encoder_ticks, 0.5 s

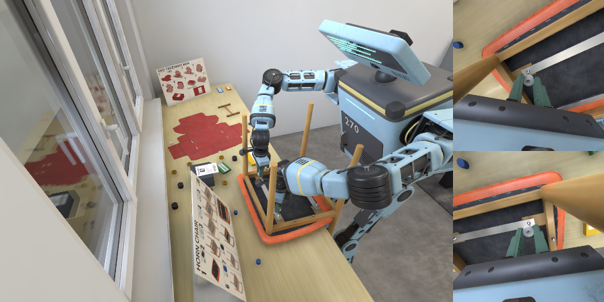R joints 112 23 -119 91 93 -62 66, 491 -115 110, 0 0 -100, 1 -100 0, 21. L joints 111 22 -117 92 92 -64 30, 485 106 110, 0 1 -100, -63 -78 0, 21. Torso joints 472. Base. Camera 788 707 945, -13 -77 -62, -97 22 -6
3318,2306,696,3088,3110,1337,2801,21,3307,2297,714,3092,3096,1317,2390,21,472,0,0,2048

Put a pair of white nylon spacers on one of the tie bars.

3307,2305,691,3092,3095,1347,2813,0,3292,2297,708,3089,3082,1328,2394,1,471,0,0,2048
